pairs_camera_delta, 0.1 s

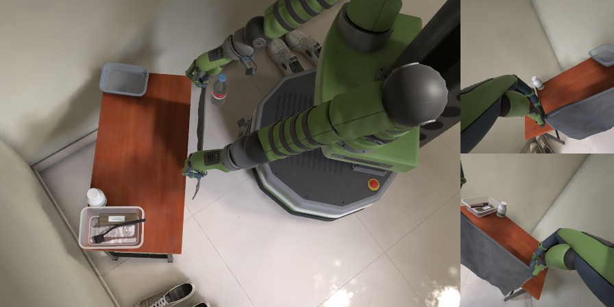R -69 -207 1318, -17 33 93, -98 7 -21, 0, tips 13 41 145, 24 51 143, 6 56 143. L -76 49 1225, -17 34 92, 98 -1 19, 1, tips 14 -35 146, 22 -52 143, 6 -49 144. Camera 1915, 12 -33 -94

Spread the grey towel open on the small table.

R: position x=-46 y=+10 z=+31 rotation rx=-1.4 ry=-8.0 rz=+2.7 thumb thumb_x=+3 thumb_y=+18 thumb_z=-3 index index_x=-2 index_y=-11 index_z=-5 middle middle_x=+0 middle_y=-5 middle_z=-2 | L: position x=-46 y=+8 z=+32 rotation rx=-0.4 ry=-8.2 rz=+2.9 grip=-1 thumb thumb_x=+2 thumb_y=-18 thumb_z=-2 index index_x=-2 index_y=+9 index_z=-4 middle middle_x=+0 middle_y=+8 middle_z=-3
